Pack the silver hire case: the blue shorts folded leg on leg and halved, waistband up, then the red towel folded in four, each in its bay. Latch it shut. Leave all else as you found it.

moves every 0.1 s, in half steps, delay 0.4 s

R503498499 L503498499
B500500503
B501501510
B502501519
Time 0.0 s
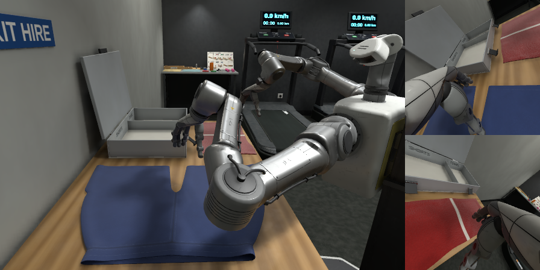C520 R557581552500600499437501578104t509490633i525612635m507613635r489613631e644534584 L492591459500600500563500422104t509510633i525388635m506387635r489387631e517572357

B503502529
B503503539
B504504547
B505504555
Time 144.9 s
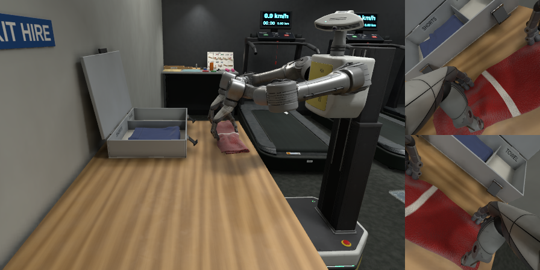C520 R532610614537593502407537496085t511501634i525604635m507601635r489601632e580566692 L534611557537593502593463504081t511497634i525400635m506400635r489400632e572546474

R507452499499500518500 L507450499499500518500
R505462498499500513500 L507462499499500513500
R505474498500500509500 L504476500500500509500
R503488499500500504500 L503488499500500504500
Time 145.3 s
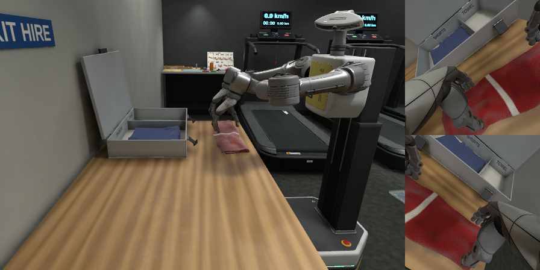C520 R533601614527596501404527496084t510501634i525601635m507601635r489601632e580562694 L534601557527596501596473504081t511497634i525400635m506400635r489400632e572541472

hold
hold
hold
R504498493499492502500t500501500i500496500m500498500r500499500 L504496484
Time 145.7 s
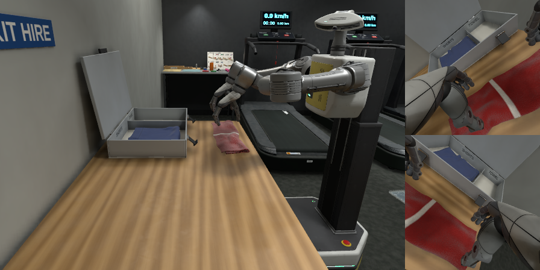C520 R533594614518598501402518496084t510501634i525601635m507601635r489601632e581560696 L534594558517598501598483505081t511497634i525400635m506400635r489400632e573537471

R503498486501484503500t501504500i500493500m500495500r500496500 L508492470501500503500
R505498480501478503500t501508500i500490500m500492500r500493500 L512490454500500504500
R506498473498472503500t502510500i500490500m500490500r500491500 L512488442500500504500
R507498472498468503500t502510500i500490500m500489500r500490500 L513486441
R507498472498468503500t502510500i500494500m500490500r500489500 L513486441499500502500e536482447
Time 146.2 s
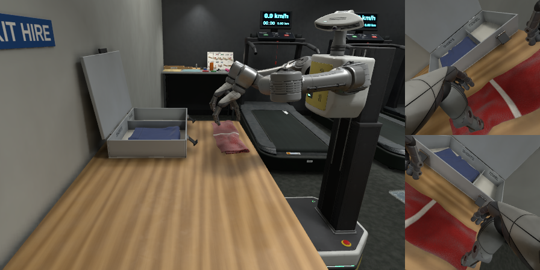C520 R533594613517599501402517493083t510501634i525600635m507600635r489601632e581560696 L535594556518598501598482505081t511497634i525400635m506400635r489400632e574537469

R505500471497468505500t501503500i500495500m500495500r500495500 L513488443498500503500
R504500472497468505500t500503500m500497500r500496500 L513488448500500504500
R506500473498468503500t500503500r500497500 L510488449500500504500
R507500472498468503500t500502500 L509490450498500503500
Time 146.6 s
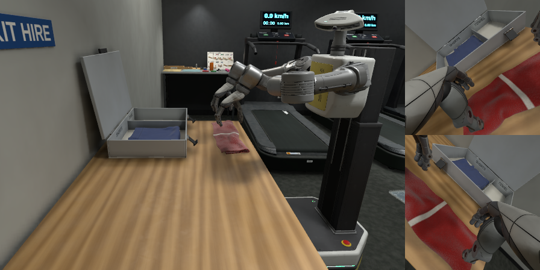C520 R533594608514599504405515473059t512512634i525587635m507588635r489591632e581560695 L537592545515599501599485505081t511497634i525400635m506400635r489400632e581535459

R507500472498468503500t501511499i500494500m500496500 L510490453498500503500
R505500471498470503500t500501500i500500501m500499500e491496492 L510490457500500504500
R506500469498470503500t500499500i500501500m500501500 L511490460
R508500470496468503500 L509490464501500503500
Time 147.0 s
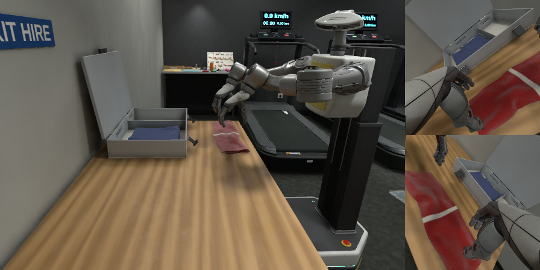C520 R534595602510599506414512450048t513517634i525582635m507582635r489583632e580560694 L539589533511599501599489505081t511497634i525400635m506400635r489400632e590532449

R508502470495468502500i500501500 L510492466500500504500
R505504471495468502500 L510494469e530488480
R506504469496468503500 L509494471498500503500e526488482
R507504467496468503500 L508494473500500504500e528492483
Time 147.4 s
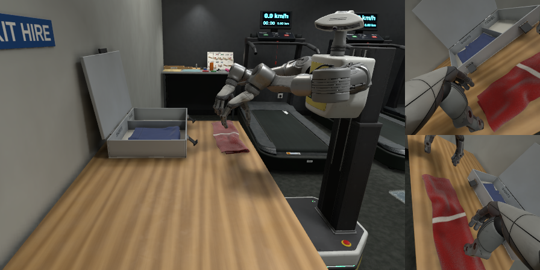C520 R535595595506600507428509431043t514521634i525581636m507581635r489582632e578560692 L541587523508600500600492505081t511497634i525400635m506400635r489400632e598531442

R506508469496470503500 L507494474500500504500
R508510470495468502500 L508492473
R506508469496468500500 L507490474501500503500
R506512469497468501500 L507494474500500504500
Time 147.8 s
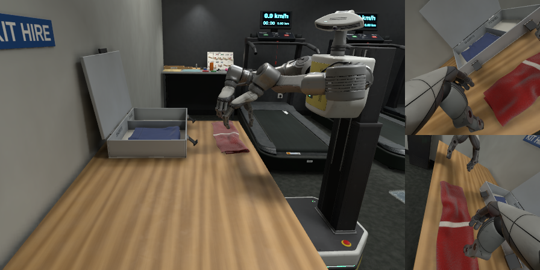C520 R536596588503600505448506415046t514520634i525582636m507582635r489582632e576560689 L542586516506600500600494504081t511497634i525400635m506400635r489400632e606528437

R505514471496468503500 L505494471500500504500
R505516471496468503500 L504492468500500504500
R504526472497470501500 L505490466
R503540474497474501500 L504488463
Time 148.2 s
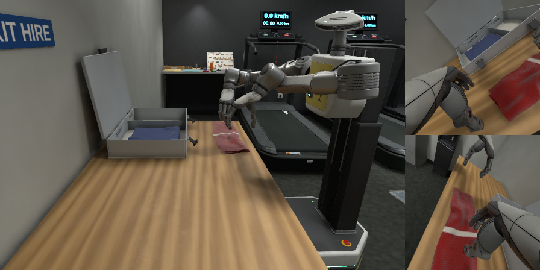C520 R537598581501600503470503405046t514520634i525582636m507582635r489582632e573561685 L543585510503600500600497504081t511497634i525400635m506400635r489400632e612526433

R503548483500480500500 L503490474
R501548494500488500500 L502494488
R503540499
R503528504500498500500 L502498501
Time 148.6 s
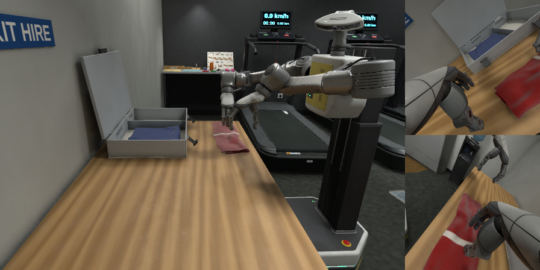C520 R537603574500600501494501400046t514520634i525582636m507582635r489582632e570562679 L544584503500600500600500504081t511497634i525400635m506400635r489400632e620524429

R503512504
R502502501
hold
hold
